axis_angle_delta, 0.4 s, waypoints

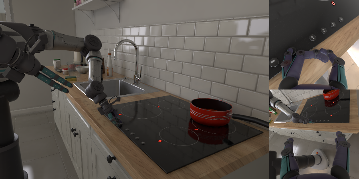R 297 -66 1192, 20 82 -54, 86 -41 -30, 83, tips 0 -50 96, 8 49 97, -8 49 97. L 343 242 942, 64 -7 -77, 8 -99 15, 23, tips 0 16 92, 8 14 64, -8 -50 97. Camera 589 -445 1286, -24 93 -26, 97 26 1

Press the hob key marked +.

right position: 0.0 0.0 0.0
left position: 0.0 0.0 0.6; rotation: -0.74 -0.28 -0.62 0.3; gripper: 2.3; thumb: 0.0 0.0 0.0; index: 0.0 0.0 0.0; middle: 0.0 0.0 0.0
